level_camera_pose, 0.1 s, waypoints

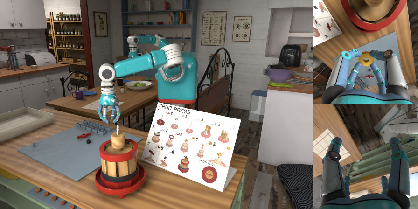R -191 313 1953, 0 100 0, -15 0 -99, 126, tips 0 -73 123, 72 0 123, 0 72 123, -72 0 123. L -208 393 971, -1 100 0, -23 0 -97, 31, tips 0 22 123, 20 0 124, 0 -23 123, -24 0 123. Base. Camera 632, 0 31 95, 100 0 0
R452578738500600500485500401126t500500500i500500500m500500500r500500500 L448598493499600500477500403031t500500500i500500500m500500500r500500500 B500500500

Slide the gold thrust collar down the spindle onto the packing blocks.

L452592482500600499489499401017t500495498i489500495m500508497r508500497
